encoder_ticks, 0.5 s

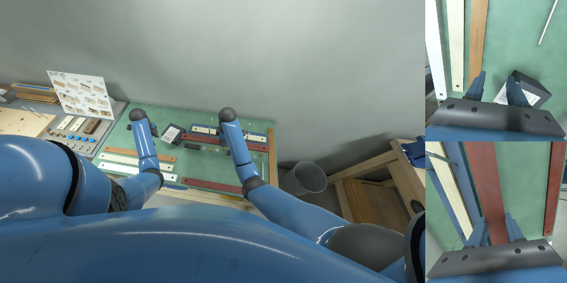R joints -29 24 90 0 -113 -61, 507 18 161, 0 0 -100, -100 0 0, 39. L joints 29 17 90 0 -107 -119, 478 440 108, 0 0 -100, 100 0 0, 46. Torso joints 804. Base. Camera 96 12 854, 50 9 -86, 17 -99 0
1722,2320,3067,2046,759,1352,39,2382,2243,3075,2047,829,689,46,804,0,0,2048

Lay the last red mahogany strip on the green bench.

1635,2163,3072,2048,909,1439,1,2260,2269,3076,2050,800,812,46,804,0,0,2048
